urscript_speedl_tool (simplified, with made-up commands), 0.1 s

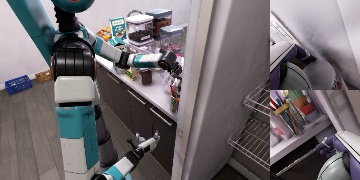R 8 749 582, -4 31 95, 100 0 4, 93, tips 15 -10 122, 21 103 119, 3 105 123, -12 105 119, -29 102 98. L 235 539 662, 1 99 -15, -100 0 -7, 69, tips 16 -11 123, 23 -95 122, 6 -95 123, -8 -29 64, -17 -31 57. Camera 1650, -5 59 80, 100 9 0

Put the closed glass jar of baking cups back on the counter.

right: speedl(in_tool([-0.001, -0.003, -0.003, 0.00, 0.00, 0.00]), a=5)
right: rq_move(0)
right: set_thumb([0.000, 0.000, 0.000])
right: set_index([0.000, 0.000, 0.000])
right: set_middle([0.000, 0.000, 0.000])
right: set_ring([0.000, 0.000, 0.000])
right: set_little([0.000, 0.000, 0.000])
left: speedl(in_tool([-0.033, -0.052, 0.036, 0.00, 0.00, 0.00]), a=5)
left: rq_move(106)
left: set_thumb([0.000, 0.000, 0.000])
left: set_index([0.000, 0.000, 0.000])
left: set_middle([0.000, 0.000, 0.000])
left: set_ring([0.000, 0.000, 0.000])
left: set_little([0.000, 0.000, 0.000])
